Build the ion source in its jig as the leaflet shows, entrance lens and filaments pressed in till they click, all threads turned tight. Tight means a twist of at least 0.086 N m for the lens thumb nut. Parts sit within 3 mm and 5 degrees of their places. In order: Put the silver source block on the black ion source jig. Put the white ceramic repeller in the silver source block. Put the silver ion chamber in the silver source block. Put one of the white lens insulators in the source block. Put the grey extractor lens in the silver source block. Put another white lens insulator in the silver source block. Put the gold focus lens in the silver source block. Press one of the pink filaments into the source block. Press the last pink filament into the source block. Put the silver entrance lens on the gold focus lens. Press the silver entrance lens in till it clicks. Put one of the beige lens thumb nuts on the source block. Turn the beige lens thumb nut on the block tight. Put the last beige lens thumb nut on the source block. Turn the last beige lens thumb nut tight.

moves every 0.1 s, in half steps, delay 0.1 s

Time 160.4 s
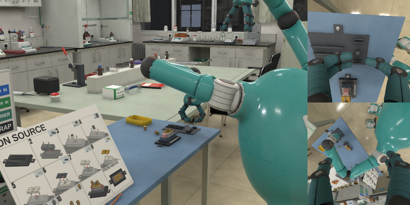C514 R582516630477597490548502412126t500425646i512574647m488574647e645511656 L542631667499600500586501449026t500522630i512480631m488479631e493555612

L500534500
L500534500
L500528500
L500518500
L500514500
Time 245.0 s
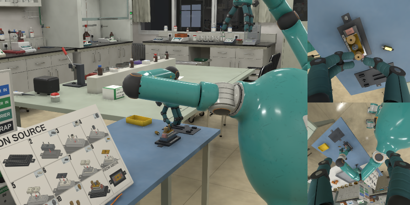C514 R582516630477597490548502412126t500425646i512574647m488574647e645511656 L514625638500600500427500568018t500518630i512483631m488484630e478566572

L496500501500390500500e501490496
L494500501500390500500
L494500499500390500500
L496500499500390500500
L496502499500390500500
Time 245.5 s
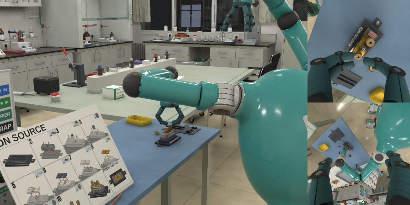C514 R582516630477597490548502412126t500425646i512574647m488574647e645511656 L513625638500600500403500474018t500518630i512483631m488484630e478565572

L497502497500406500500
L498502498500448500500
L500500500500484500500
hold
hold
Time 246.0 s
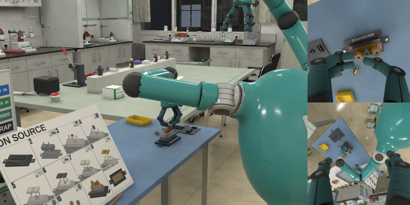C514 R582516630477597490548502412126t500425646i512574647m488574647e645511656 L513625638500600500423500436018t500518630i512483631m488484630e478565571

hold
Lt500494500i500505500m500504501
L500502500
Li500505500m500505500
Lt500500499i500500499m500501499
L500502502500516500500t500498497i500502498m500502498
L502502502500558500500t500497497i500503498
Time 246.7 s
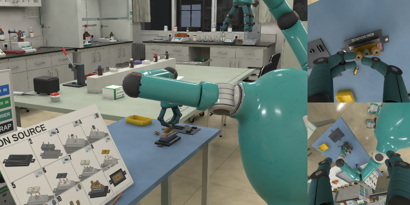C514 R582516630477597490548502412126t500425646i512574647m488574647e645511656 L513625638500600500423500436010t500514630i512486631m488488631e478565571

L503500503500594500500t500496498i500504499m500503499
L504500501500608500500
L504500501500610500500t500496498i500505498e501498504
L506500499500610500500t500495498i500506498m500502500
L504500499500610500500i500507497m500502499
